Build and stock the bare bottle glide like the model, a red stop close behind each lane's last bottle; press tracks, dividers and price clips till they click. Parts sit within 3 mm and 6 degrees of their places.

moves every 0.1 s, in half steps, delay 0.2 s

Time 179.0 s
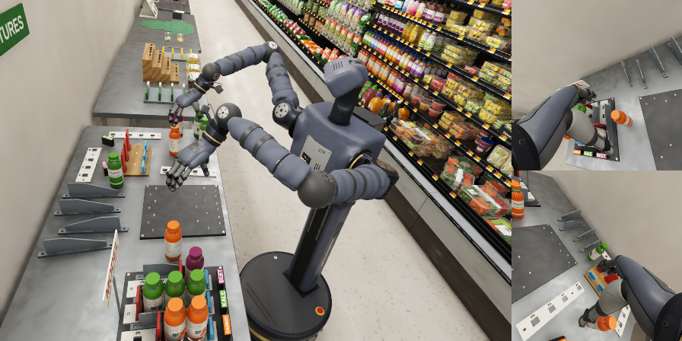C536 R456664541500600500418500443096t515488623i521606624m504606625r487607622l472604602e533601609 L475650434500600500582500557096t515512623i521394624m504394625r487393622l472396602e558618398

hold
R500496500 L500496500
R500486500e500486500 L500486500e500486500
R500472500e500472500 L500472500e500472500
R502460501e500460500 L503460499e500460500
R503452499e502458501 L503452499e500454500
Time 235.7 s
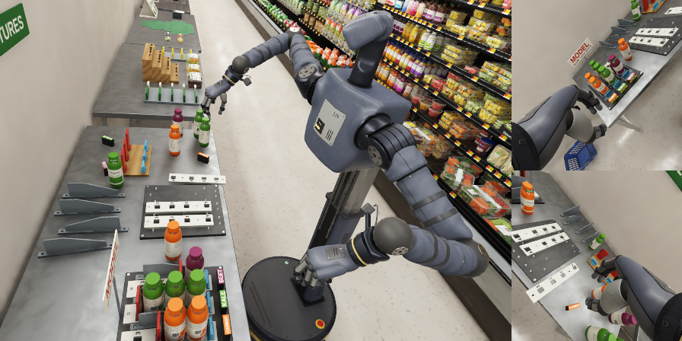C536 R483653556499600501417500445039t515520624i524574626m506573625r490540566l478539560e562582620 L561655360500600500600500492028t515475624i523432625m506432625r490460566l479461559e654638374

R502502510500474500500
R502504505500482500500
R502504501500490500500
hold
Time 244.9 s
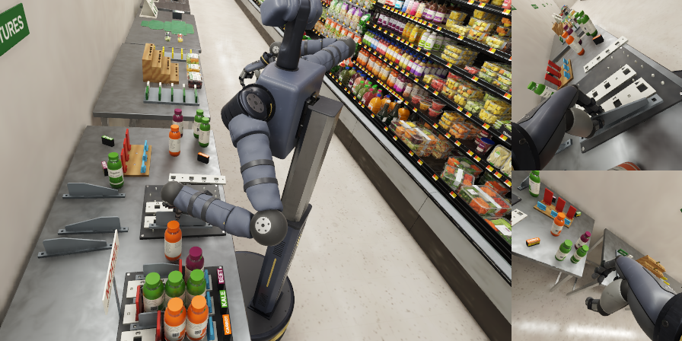C536 R517652634500600501400500503039t515520624i524574626m506573625r490540566l478539560e615583613 L465709451500600501520501402000t515463624i524450626m506448625r489457556l478459551e533645388

hold
hold
L499500502502498501500
L498500504506494501500
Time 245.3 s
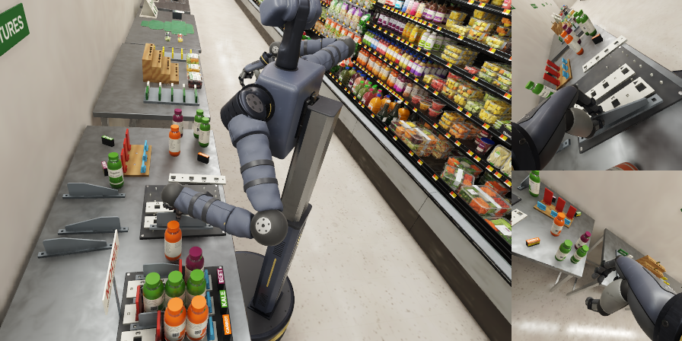C536 R517652634500600501400500503039t515520624i524574626m506573625r490540566l478539560e615583613 L465709451500600501520501402000t515463624i524450626m506449625r489457556l478459551e533645388

L496502505508494501500
L496504505506494501500
L498508504504496500500
L499512502
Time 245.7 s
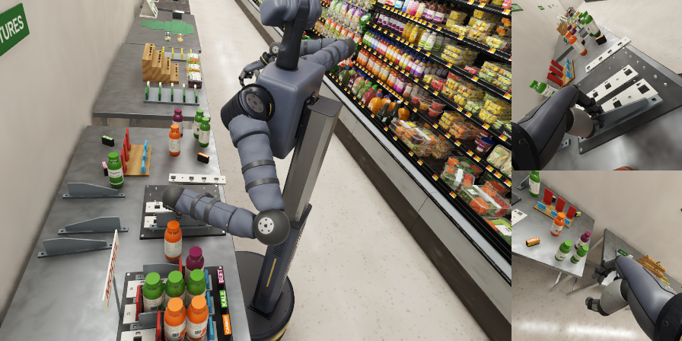C536 R517652634500600501400500503039t515520624i524574626m506573625r490540566l478539560e615583613 L464710452499600505524505403000t515463624i524450626m506448625r489457556l478459551e535646389

L500514500
L500514500
L502512501498500499500
L501508498494500499500t503482494i497510496
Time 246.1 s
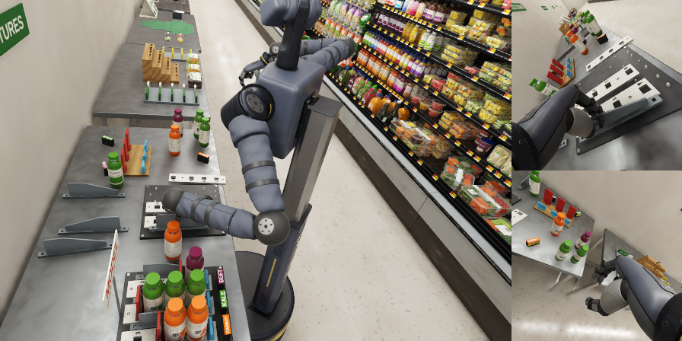C536 R517652634500600501400500503039t515520624i524574626m506573625r490540566l478539560e615583613 L464713452499600506525506403000t515463624i524450626m506449625r489457556l478459551e535647390

L501506498492500499500
L500504500492500499500
L500502500495500498500
hold
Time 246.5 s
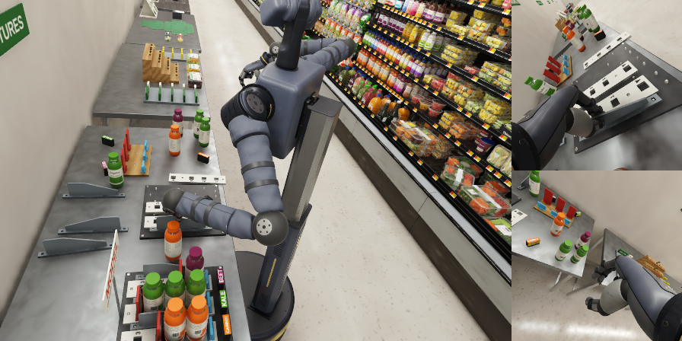C536 R517652634500600501400500503039t515520624i524574626m506573625r490540566l478539560e615583613 L464714452500600501525501403000t515463624i524450626m506449625r489457556l478459551e534648390

hold
L501508498t504477490i496512494m499510494
L501516498t506463480i494519490m499517489r500500501l501500501
L501522498498502499500t508455471i493523487m498521486
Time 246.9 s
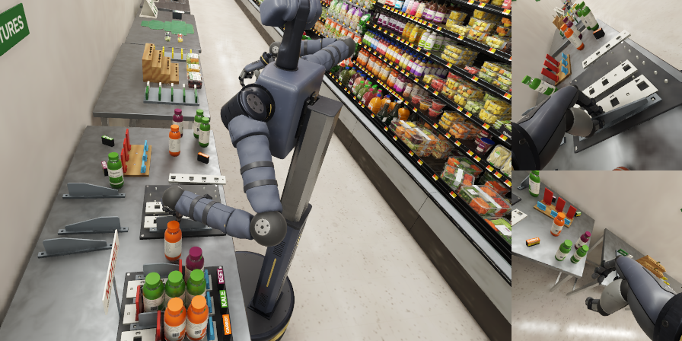C536 R517652634500600501400500503039t515520624i524574626m506573625r490540566l478539560e615583613 L464714452501600500525500403000t515463624i524450625m505449625r489457556l478459551e533648390

L501526498i493523487
Lt508456472r500500499l500500499
L502524496
hold
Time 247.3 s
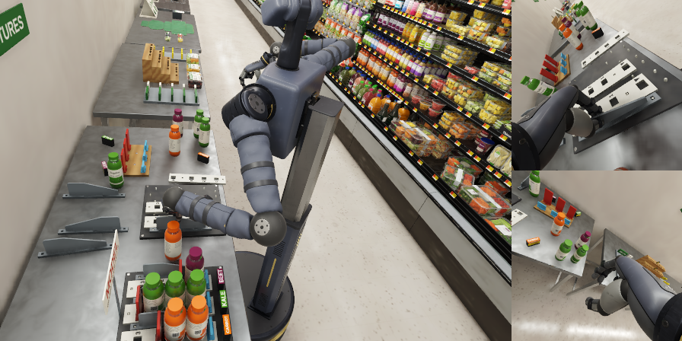C536 R518652634500600501400500503039t515520624i524574626m506573625r490540566l478539560e615583614 L464715452500600500524500403000t515462624i523450625m506450624r490457557l478459552e533648390

hold
Lt505465482i495518491m498516491
L502522496t501487495i498506497m499506497
Lt500501500i500499500m500499500
L500518496t500502500i500498500m500498500
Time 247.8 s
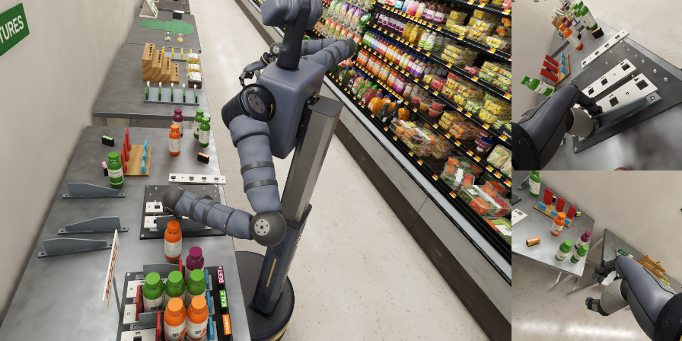C536 R518652634500600501400500503039t515520624i524574626m506573625r490540566l478539560e615583613 L464715452500600500524500403000t515462624i523450625m506450624r490457556l478459551e533648390

L500492496t501502500i500496500m500497500
L495460496t501503500i500496500m500496500
L475448491t500511500i501484500m500486500r500500503l501502502
L448452488500504500500t500509500i500485500m500483500r500501504l501502505
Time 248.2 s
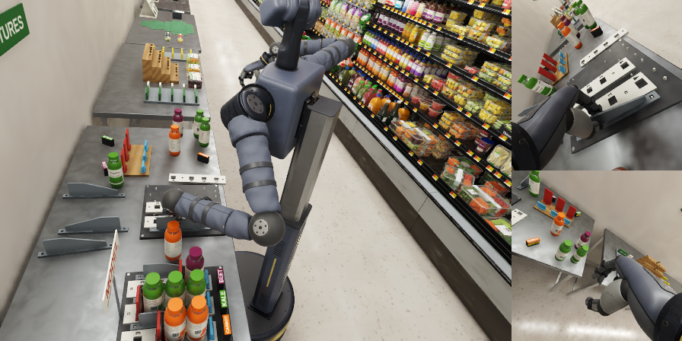C536 R517652634500600501400500503039t515520624i524574626m506573625r490540566l478539560e615584613 L464714452501600500524499403004t515465624i523447625m506446624r490457556l478459551e533647389

L422464483i500489500m500488501r500502507l500501504
L406480480500504500500m500496501r500501504l500501503
L398490483m500501501r500499503l500499503
L397496489500502500500t500500501r500500502l500500503
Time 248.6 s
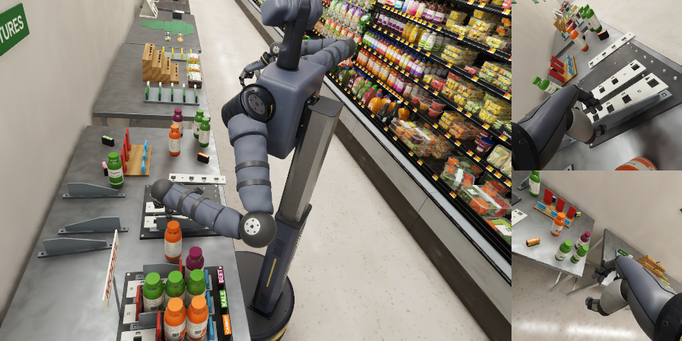C536 R517652634500600501400500503039t515520624i524574626m506573625r490540566l478539560e615583613 L452705449501600499522499402028t515474624i523432625m506430625r490459561l478460555e519647385

L399500494r500500502
L399502494501502503500
L399504494r500500502l501500501
L398504492r500501501l501500501
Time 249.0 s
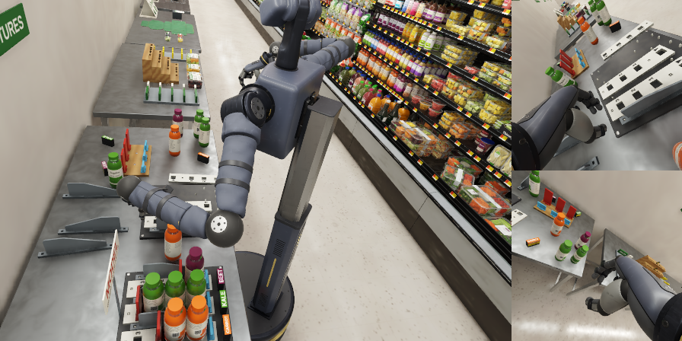C536 R517652634500600502400500503039t515520624i524574626m506573625r490540566l478539560e615583613 L430705447501600500520499402028t515475625i524432625m506432626r490459564l478461558e498648387

L398504487r500501501
L402502484r500501501
L411500484l500500501
L421502485499498502500
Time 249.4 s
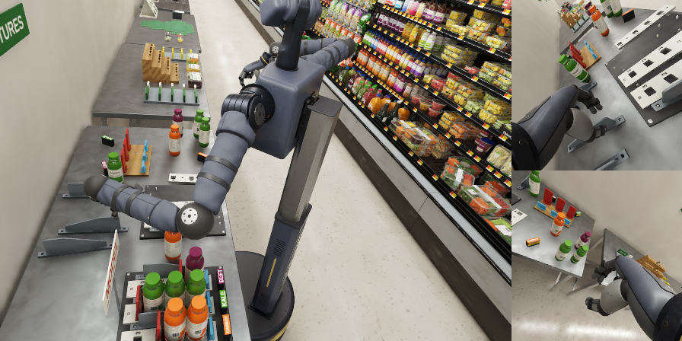C536 R517652634500600502400500503039t515520624i524574626m506573625r490540566l478539560e615583613 L409706444501600500520500402028t515474625i524432625m506432626r490460566l479461559e480649393

L444506488
L466510493
L484508497
L494504499
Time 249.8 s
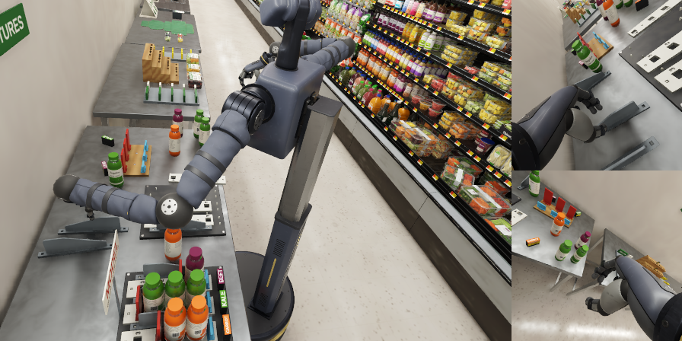C536 R517652634500600501400500503039t515520624i524574626m506573625r490540566l478539560e615583613 L394706441501600500520500402028t515474625i524432625m506432626r490460566l478461560e471650399

hold
hold
hold
L499526502t500494500i500505500m500505500
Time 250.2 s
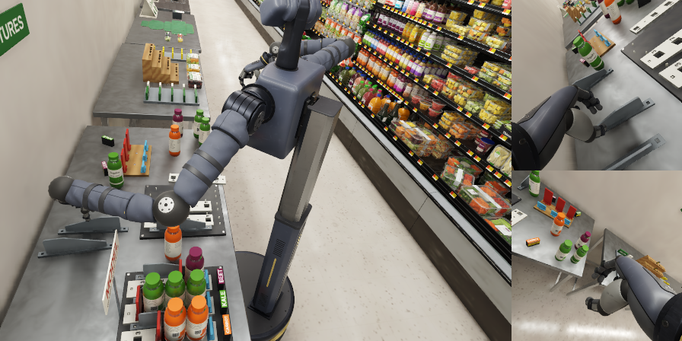C536 R517652634500600501400500503039t515520624i524574626m506573625r490540566l478539560e615583613 L393707441500600500520500402028t515474625i524432625m506432626r490460566l478461560e470651400

L499552502500502500500
L499554502t500494500i500505500m500506500
L499538502t500494500i500505500m500506500
L500522500t500495500i500505500m500506500
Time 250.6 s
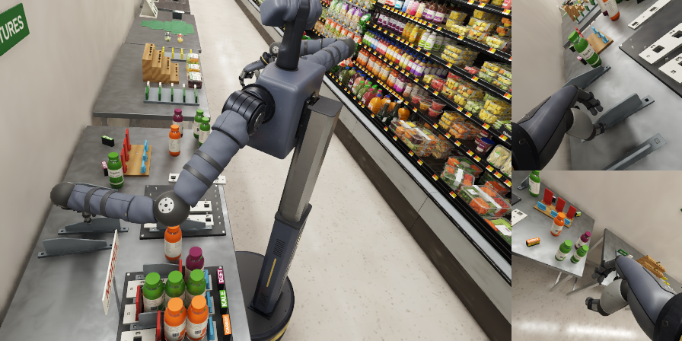C536 R517652634500600501400500503039t515520624i524574626m506573625r490540566l478539560e615583613 L392715441500600500520500402017t515469625i524436625m506437626r490460566l478461560e469654403

Lt500495500i500505500m500506500
Lt500494500i500505500m500506500
Lt500494500i500505500m500506500
L500500500t500494500i500505500m500506500
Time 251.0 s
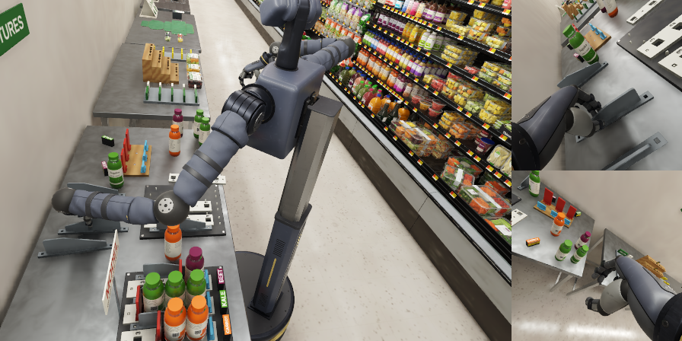C536 R517652634500600501400500503039t515520624i524574626m506573625r490540566l478539560e615583613 L392718442500600500520500402005t515463625i524442626m506444626r490460566l478461560e469655405

Lt500498499i500506500m500501499
Lt501491497i499503499m499505497r500500499l501500499
Lt501483493i498505497m499508495r500500497l501500497
Lt502477491i498507496m499510495
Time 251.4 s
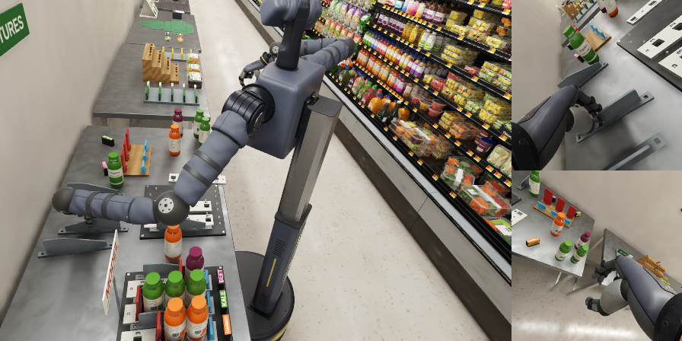C536 R517652634500600501400500503039t515520624i524574626m506573625r490540566l478539560e615583613 L392718442500600500520500402001t515462625i524446626m506446626r490460566l479461560e469655404

Li498508496r500500497l501500497
L500496500t502480492i498509496r500500497l501500498
L500478500500502500500r500500497l500500498
L500462500502508501500r500500497l500500498
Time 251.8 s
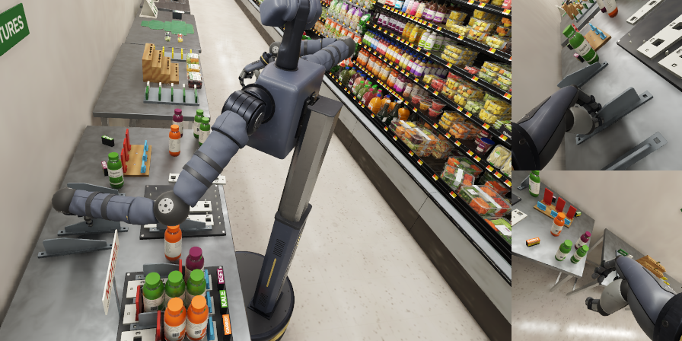C536 R517652634500600501400500503039t515520624i524574626m506573625r490540566l478539560e615583613 L392718441500600500520500402000t515459625i523445625m506446626r490460562l479461556e469655404

L504466502502520501500
L509480504500534500500r500499497l500499498
L513488506498540499500
L516488507500540500500
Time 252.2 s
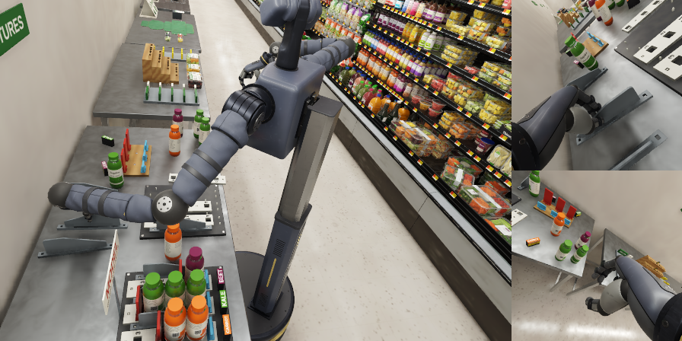C536 R517652634500600502400500503039t515520624i524574626m506573625r490540566l478539560e615583613 L393712442500600500505500400000t515459625i523445625m506446626r490460559l479460554e467652404

L522488510500538500500r500499498l500499498
L528488510500538500500
L535488514501540498500
L541490516501540498500r499499499
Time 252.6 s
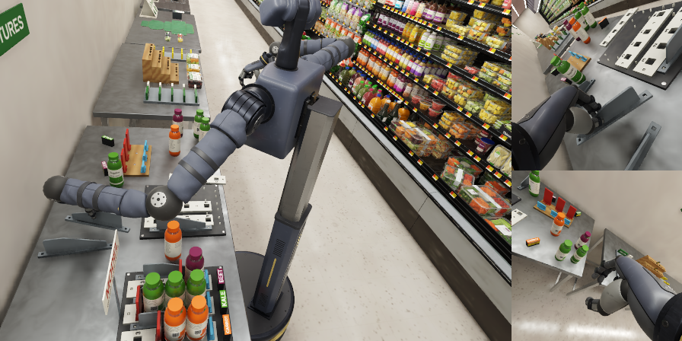C536 R517652634500600501400500503039t515520624i524574626m506573625r490540566l478539560e615583613 L398709444499600500477500403000t515459625i523445625m506446626r490459557l478459551e464651405

L543490517500540500500
L545490518500540500500
L543492517501538498500
L541494516499538497500
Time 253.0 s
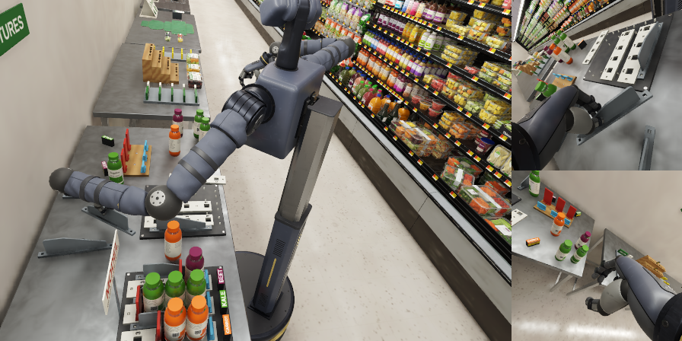C536 R517652634500600501400500503039t515520624i524574626m506573625r490540566l478539560e615583613 L407707447499600500449500414000t515459625i523445625m506446626r490458556l478459551e464650404

L538494517500538500500
L536494516500540500500
L537496515500540500500
L537496515501538498500
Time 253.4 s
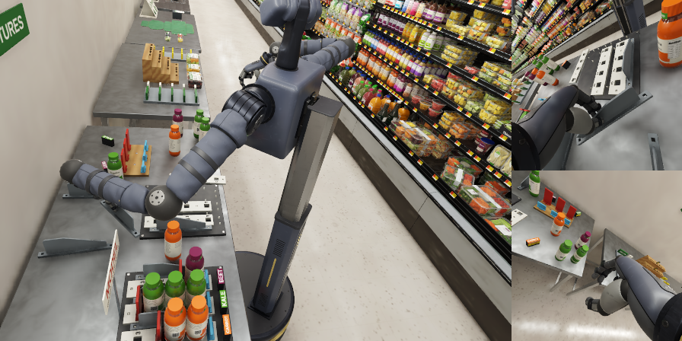C536 R517652634500600501400500503039t515520624i524574626m506573625r490540566l478539560e615583613 L415706451500600500426500432000t515459625i523445625m506446626r490458556l478459551e464650404

L535498514501538498500e490488498
L533498515500540500500e485480495
L532498512500540500500e482476496
L534498513498538499500e485482500
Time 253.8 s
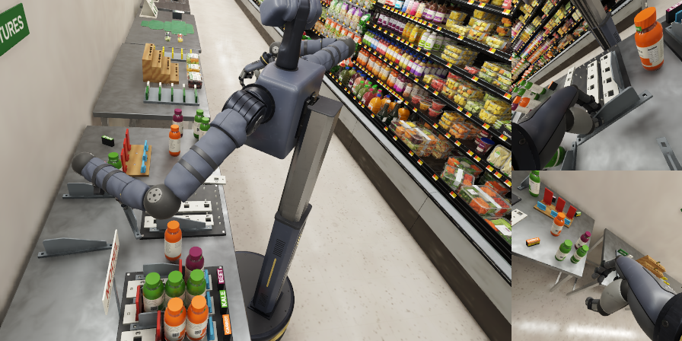C536 R517652634500600501400500503039t515520624i524574626m506573625r490540566l478539560e615583613 L423706454500600500410500457000t515459625i523445625m506446626r490458556l478459551e462648404

L533498515500538500500e484482502
L533500515501538498500e485488504
L532500512501538498500e487492505
L532500512500540500500e484490506
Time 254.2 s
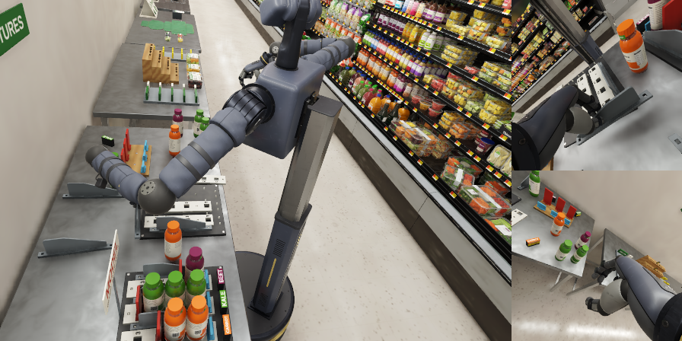C536 R517652634500600502400500503039t515520624i524574626m506573625r490540566l478539560e615583613 L430706457500600500401500484000t515459625i523445625m506446626r490458556l478459551e459644404

L534498513500540500500e484488506
L533498515500538500500e483486508
L535500516500538500500e483488510
L535500514500540500500t501481492r500499500e482490512
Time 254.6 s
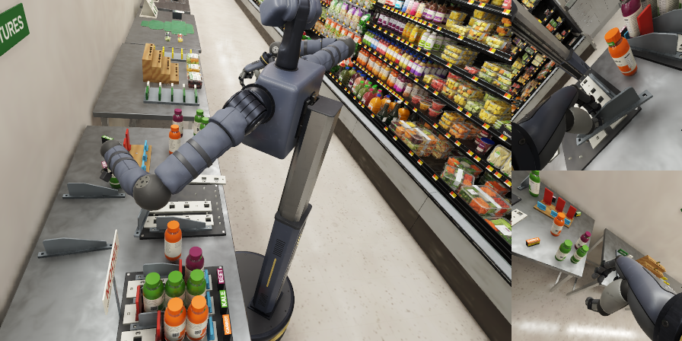C536 R517652634500600502400500503039t515520624i524574626m506573625r490540566l478539560e615583613 L437706460500600500401500513000t515459625i523445625m506446626r490458556l478459551e456642405

L537500515501540498500e484494512
L537500515501538498500e483492514
L539500515500538500500e484494517
L541500516500538500500e480492520
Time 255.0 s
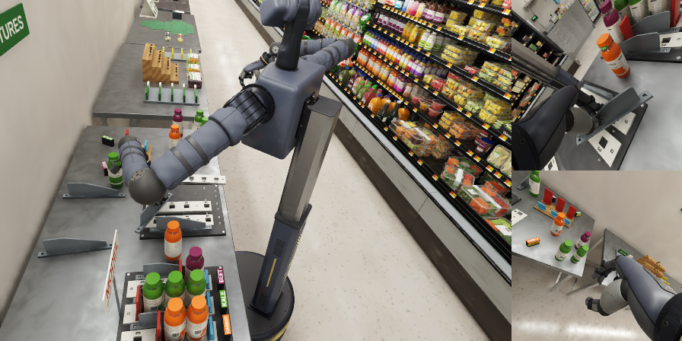C536 R517652634500600501400500503039t515520624i524574626m506573625r490540566l478539560e615584613 L444706463500600500409500541000t515459624i523445625m506446626r490457556l478459551e452640407

L542500519501540498500e476490524
L542500519500540500500e479496528
L543500517500538500500e479498532
L543502517498538499500e476496533
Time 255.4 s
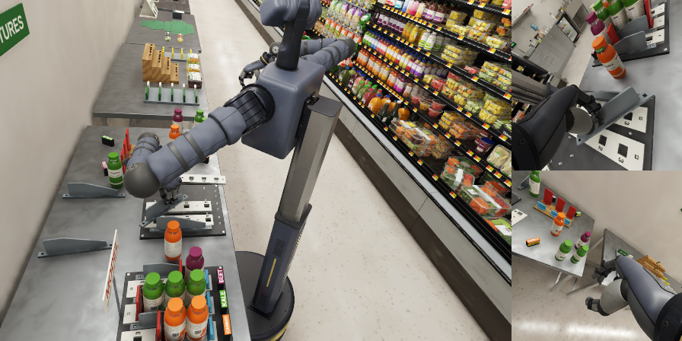C536 R517652634500600502400500503039t515520624i524574626m506573625r490540566l478539560e615583613 L453706467500600500425500566000t515459624i523445625m506446626r490457556l478459551e448638412

L537502515498538499500e472492538
L531504514500540500500e471488540
L526508511501540498500e470484542
L520510509501538498500e472484542
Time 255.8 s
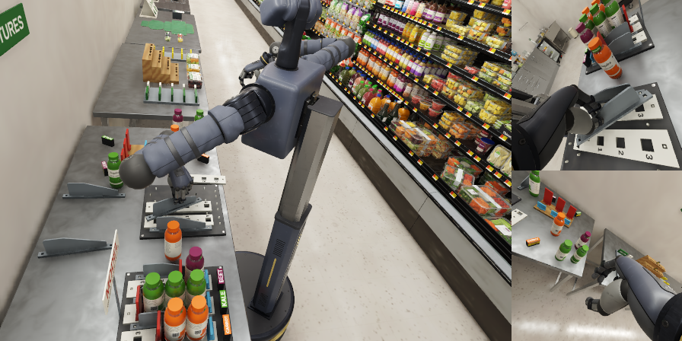C536 R517652634500600501400500503039t515520624i524574626m506573625r490540566l478539560e615583613 L461707470500600500447500585000t515459624i523445625m506446626r490457556l478459551e442637420

L515510505500536500500e476486540
L510510502500532500500e479486537
L505508502500524500500e485488528
L502504501500516500500e491492520
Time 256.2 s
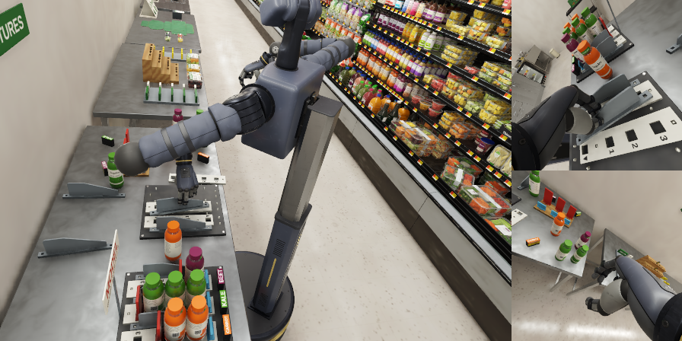C536 R517652634500600501400500503039t515520624i524574626m506573625r490540566l478539560e615583613 L465709471500600500472500596000t515459624i523445625m506446626r490457556l478459551e437634428

L500502500500510500500
hold
hold
hold
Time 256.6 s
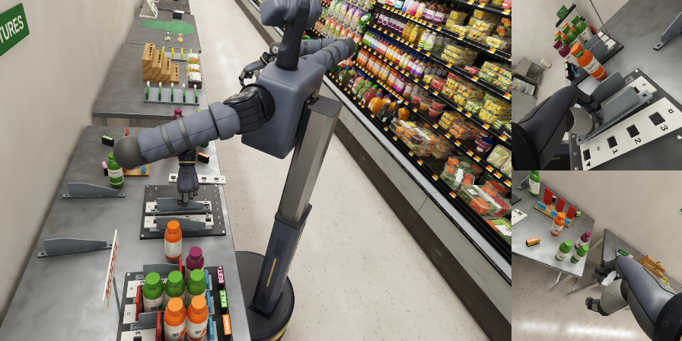C536 R517652634500600501400500503039t515520624i524574626m506573625r490540566l478539560e615583613 L465710471500600500480500598000t515459624i523445625m506446626r490457556l478459551e436633431

L501504498500506500500
L501508498501510498500
L501510498
L500514500500502500500
L500516500
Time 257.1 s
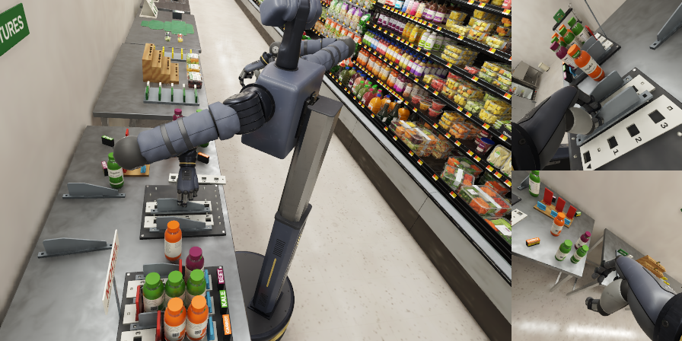C536 R517652634500600501400500503039t515520624i524574626m506573625r490540566l478539560e615583613 L465711471501600500484500599000t515459624i523445625m506446626r490457556l478459551e436633431

L500514500
L500510500
L500508500
L499506502
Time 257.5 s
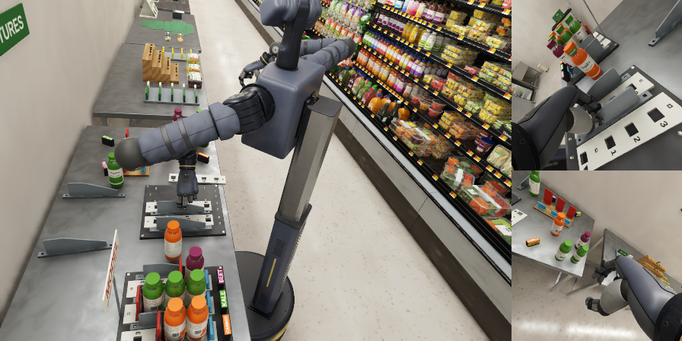C536 R517652634500600501400500503039t515520624i524574626m506573625r490540566l478539560e615583613 L465714471501600500484500599000t515459624i523445625m506446626r490457556l478459551e436634432

L499504502
hold
hold
L500510500502500501500t502470485i497515493m499516491
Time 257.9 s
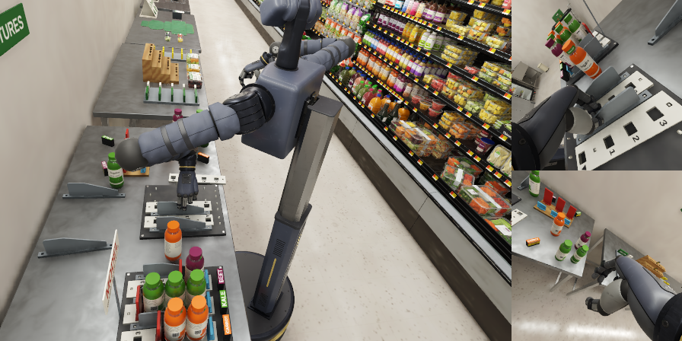C536 R517652634500600501400500503039t515520624i524574626m506573625r490540566l478539560e615583613 L465715471501600500484500599000t515459624i523445625m506446626r490457556l478459551e436635432

L500516500t506457473i495522488m498523485
L502522501t507455471i495523488m498523485
L502526501
L500526500t507455470
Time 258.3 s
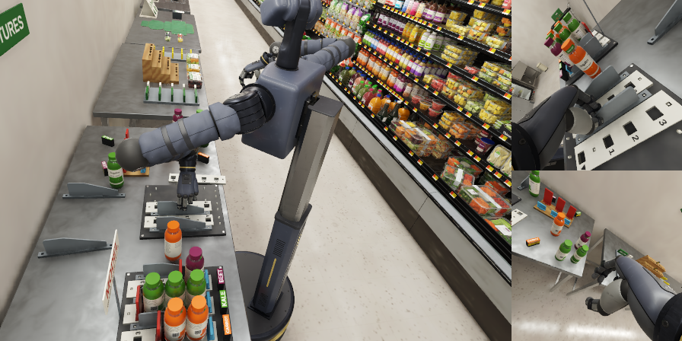C536 R518652634500600501400500503039t515520624i524574626m506573625r490540566l478539560e615583613 L465716472500600500484500599000t515459624i524446625m506447625r490457556l478459551e437635433

hold
hold
L498524499t503475488i497511495m498512494
Lt500501500i500501500m500501500
Lt500502500i500499500m501499500
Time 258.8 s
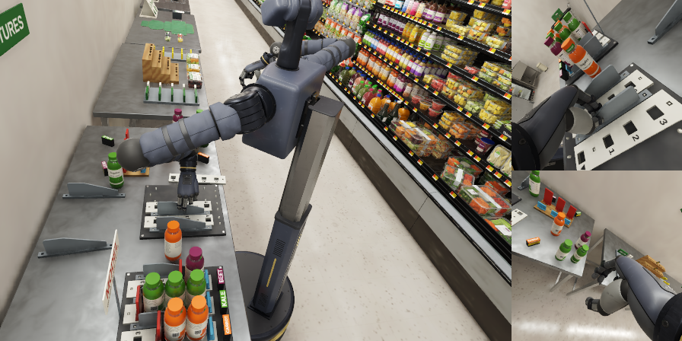C536 R518652634500600501400500503039t515520624i524574626m506573625r490540566l478539560e615583614 L465716472500600500484500599000t515458624i525446625m506447625r490457556l478459551e437636433

L500516500t500502500i500497500m501498500
L500480500t500502500i500496500m501497500
L500450500t500508500i500492500m500492500r500501502l500501501
L501442503500490500500t500516500i500484500m500484500r500501504l501503503
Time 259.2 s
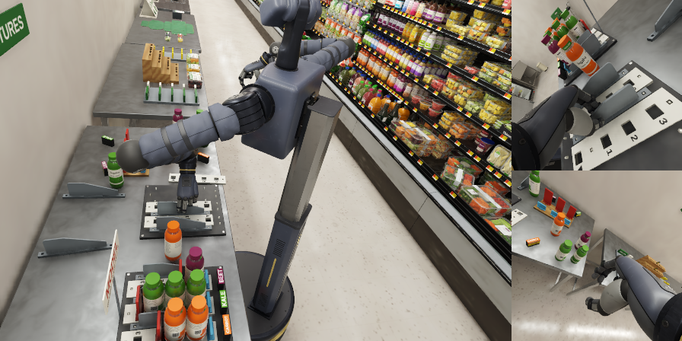C536 R517652634500600502400500503039t515520624i524574626m506573625r490540566l478539560e615583613 L465717471501600501484500599004t515462624i525443625m506444625r490457556l478459551e437636433

L502452505500478500500t500518500i499483500m500483500l501502505
L501468512500468500500i499489500r500501507
L499480522500464500500r500501505
L502486536500462500500r500501505l500500502
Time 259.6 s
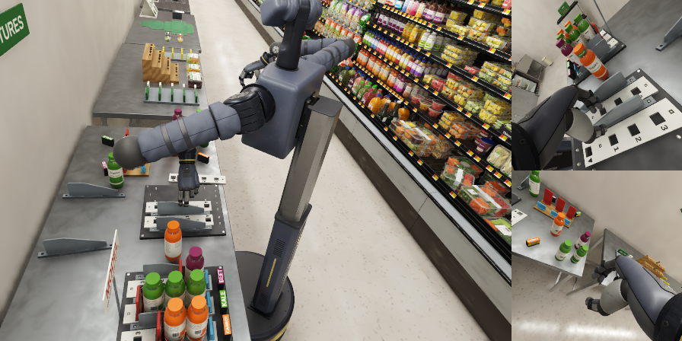C536 R517652634500600501400500503039t515520624i524574626m506573625r490540566l478539560e615583613 L465706473500600501471499596038t515479624i524425625m507426625r490459561l479461556e436632430

L504488545500462500500r500500502l500500502
L506488555500462500500
L504488563500460500500l501500502
L505488568501460498500e492504538
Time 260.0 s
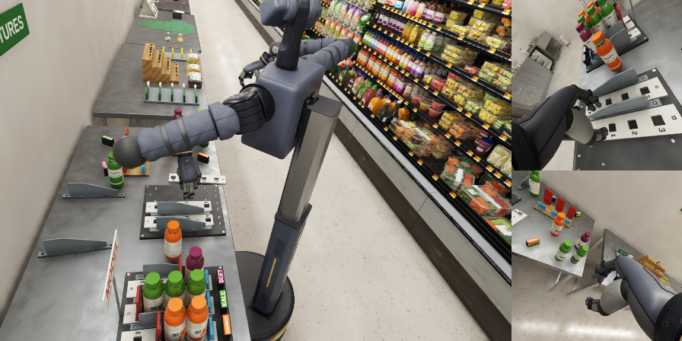C536 R517652634500600502400500503039t515520624i524574626m506573625r490540566l478539560e615583613 L466703482500600500445500584042t515482624i524425625m507425625r490460566l478461558e435633434

L505490568503462499500
L505492566502462501500l500500501
L504494563500462500500
L504496559500462500500
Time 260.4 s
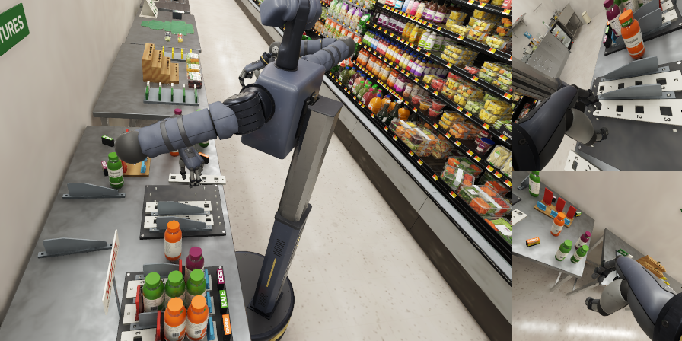C536 R517652634500600501400500503039t515520624i524574626m506573625r490540566l478539560e615583613 L467701497500600501423499564042t515482624i524425625m507425625r490459566l479461559e434635442

L505496557502462501500
L506498555502462501500
L504498554500462500500
L502498554500462500500
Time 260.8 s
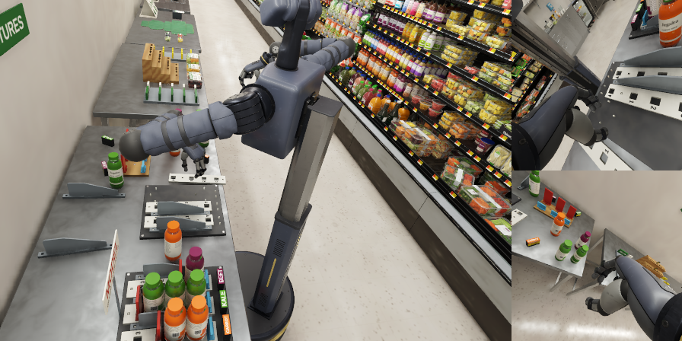C536 R517652634500600501400500503039t515520624i524574626m506573625r490540566l478539560e615583613 L468700509499600501408499540042t515482624i524425625m507425625r490459566l479461560e434637447

L503500552502462501500
L506500551503462499500
L506500551501462498500
L503502552500462500500e502504514
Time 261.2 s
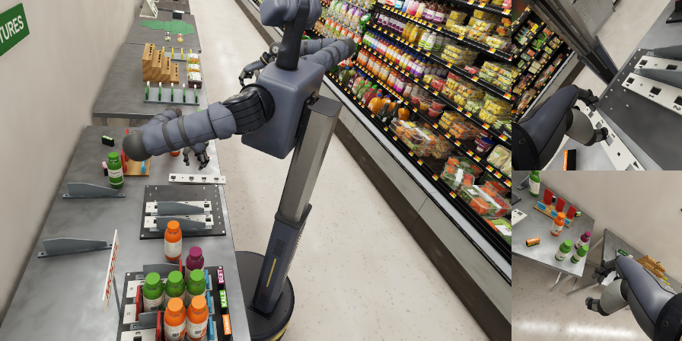C536 R517652634500600501400500503039t515520624i524574626m506573625r490540566l478539560e615583613 L469700521500600501401499513042t515482624i524425625m507425625r490459566l479461560e435640451

L503502552502462501500
L504504554502462501500
L504506554500460500500
L505506557500460500500
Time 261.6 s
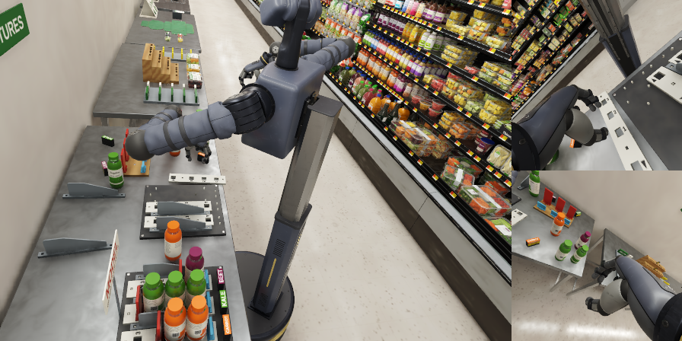C536 R517652634500600501400500503039t515520624i524574626m506573625r490540566l478539560e615583613 L470701532499600500401500484042t515482624i524425625m507425625r490459566l479461560e436641455

L504508559502462501500
L505512562502462501500
L504514563502462501500
L505516566502462501500
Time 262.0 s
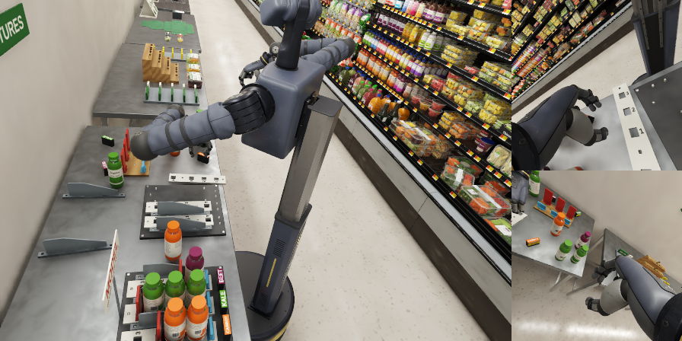C536 R517652634500600501400500503039t515520624i524574626m506573625r490540566l478539560e615583613 L471703545499600500410499457042t515482624i524425625m507425625r490459566l479461560e438645460

L506520569500462500500e512512541
L505524566500462500500e513512539
L504526559502462501500
L505526548502462501500
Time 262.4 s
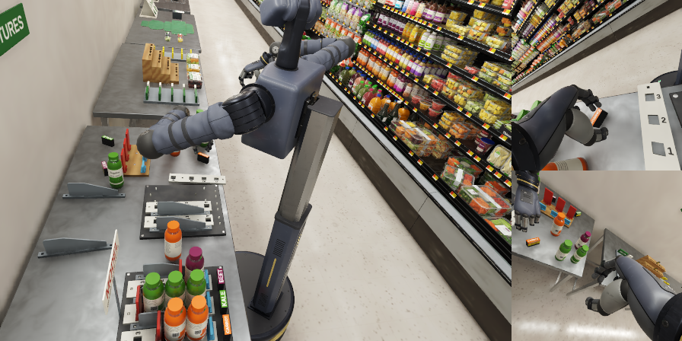C536 R517652634500600502400500503039t515520624i524574626m506573625r490540566l478539560e615583613 L472707559500600500426499433042t515482624i524425625m507425625r490459566l479461560e441647468

L503524537502462501500
L502524525502464501500
L502522516500468500500
L501518507500476500500
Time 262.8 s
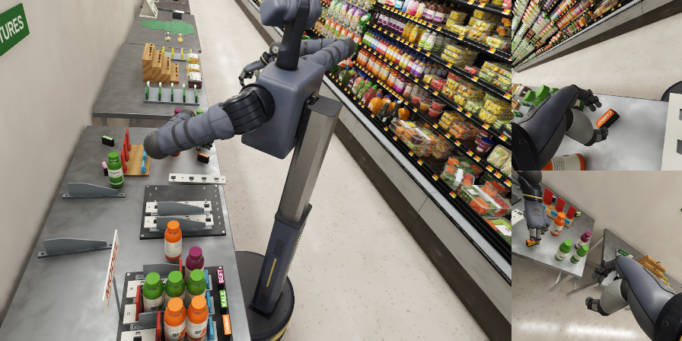C536 R517652634500600501400500503039t515520624i524574626m506573625r490540566l478539560e615583613 L472712568499600500447500415042t515482624i524425625m507425625r490459566l479461560e445651471

L501510503501484503500
L500506500499492502500
L500502500500496500500
hold
